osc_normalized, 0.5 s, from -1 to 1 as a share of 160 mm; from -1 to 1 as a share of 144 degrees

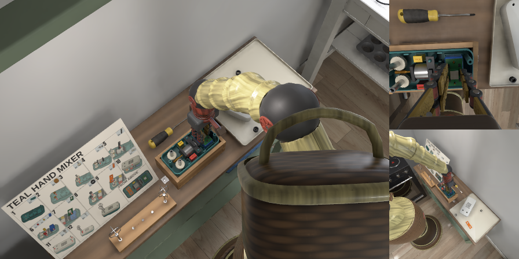R 496 131 135, 1 0 -100, 37 -93 1, 24. Base. Camera -38 339 1439, 39 -13 -91, -33 -94 -1

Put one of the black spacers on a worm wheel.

[0.041, -0.044, 0.192, 0.002, 0.000, -0.002, 0.64, 0.000, 0.000, 0.000]
